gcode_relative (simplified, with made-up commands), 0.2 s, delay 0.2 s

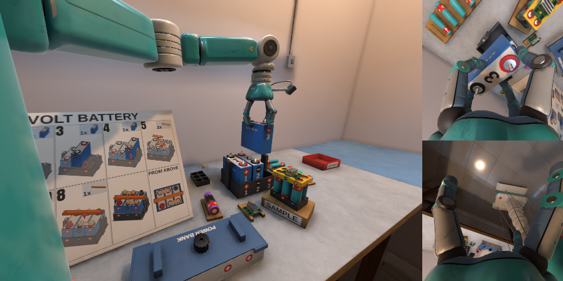R 352 -374 283, -1 0 -100, -82 58 1, 126, tips 0 -75 122, 96 0 108, 0 74 123, -98 0 106. L 585 299 218, 0 1 -100, -35 -94 -1, 103, tips 0 55 123, 24 0 123, 0 -61 123, -24 0 123. Base. Head 46 14. Camera 144 67 282, 67 70 -25, 72 -70 0

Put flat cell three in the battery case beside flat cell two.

T1 G91 G1 X0.5 Y-0.2 Z0.0
T2 G91 G1 X1.7 Y-1.3 Z-28.8 A0.0 B0.0 C0.0 S88.2
M100 (base) -0.7 0.1 -0.1
